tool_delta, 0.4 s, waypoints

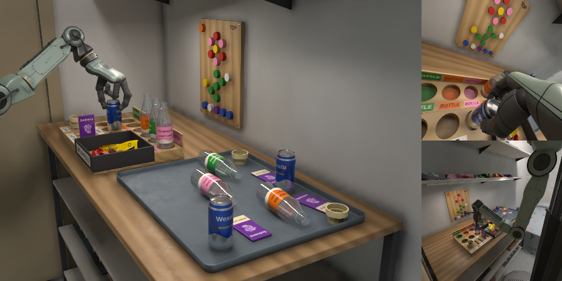R -347 376 1583, 0 100 0, 99 0 -13, 45, tips 20 22 149, 31 86 150, 8 86 150, -14 52 67. Base. Camera 523, 0 31 95, 100 0 0

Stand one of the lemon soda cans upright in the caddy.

R502501513499497500485t501510498i499495499m500495499r500500500
